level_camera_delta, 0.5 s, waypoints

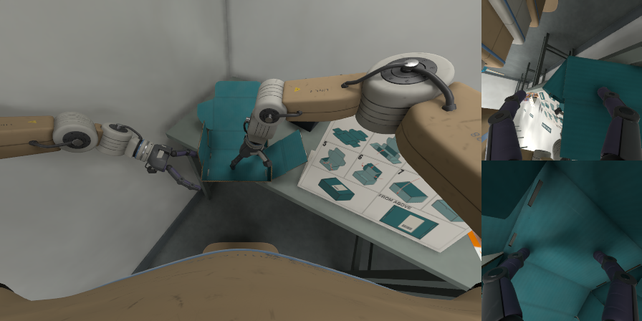R 23 510 357, -14 97 20, -83 0 -56, 103, tips 0 -60 146, 0 60 146. L -137 449 273, 81 59 -4, -7 17 98, 117, tips 0 67 146, 0 -67 147. Base. Head 0 55. Camera 528, 0 82 57, 100 0 0

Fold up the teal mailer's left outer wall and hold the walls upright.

R501510498500500499505t500500500i500504501 L490520560509513501499t500500500i500500499 B500500500
